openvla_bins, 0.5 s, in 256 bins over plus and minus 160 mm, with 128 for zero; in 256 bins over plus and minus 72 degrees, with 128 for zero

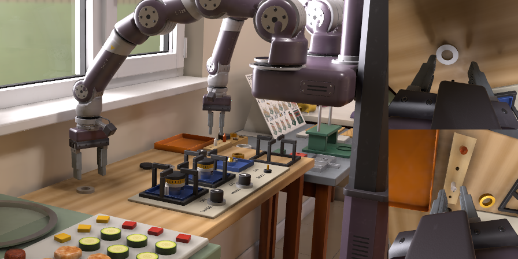R 75 4 2138, -3 98 20, 100 5 -8, 26. L -281 115 1660, -2 98 20, 80 -11 58, 62. Base. Camera 514, 3 -98 -21

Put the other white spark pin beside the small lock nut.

128 128 128 128 128 128 71 122 130 124 128 124 127 167 128 128 128
